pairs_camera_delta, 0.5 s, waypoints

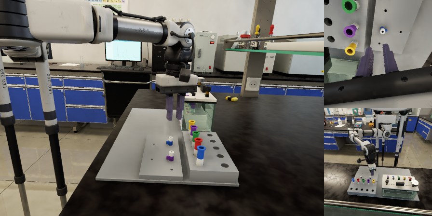R 36 22 593, -4 95 31, -93 7 -36, 20. Base. Camera 302, 4 -95 -30

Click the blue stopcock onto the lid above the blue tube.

position x=-10 y=+49 z=-7 rotation rx=-0.1 ry=+0.0 rz=+0.0 | base forward=+0 left=+0 turn_left=+0.0
